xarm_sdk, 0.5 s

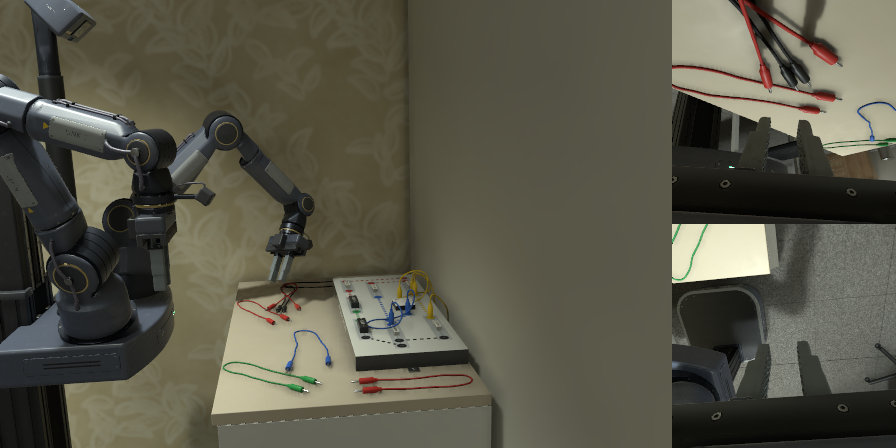R 247 -391 1066, 0 0 -100, 0 -100 0, 25. L 434 214 886, -31 -55 -77, 75 -64 15, 25. Base. Camera 463 -1474 1371, 8 98 -20, 100 -9 -3
right.set_servo_cartesian([247.5, -390.6, 1066.1, 179.9, -0.1, -0.1])
right.set_gripper_position(193)
left.set_servo_cartesian([434.2, 214.1, 886.1, 168.8, 37.9, 42.6])
left.set_gripper_position(193)
base.move(0.0, 0.0, 0.0)

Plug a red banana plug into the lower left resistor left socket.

right.set_servo_cartesian([247.4, -390.5, 1066.1, 179.9, -0.1, -0.1])
left.set_servo_cartesian([413.9, 220.6, 847.7, 179.5, 48.8, 59.5])
base.move(-0.1, 0.2, 0.0)
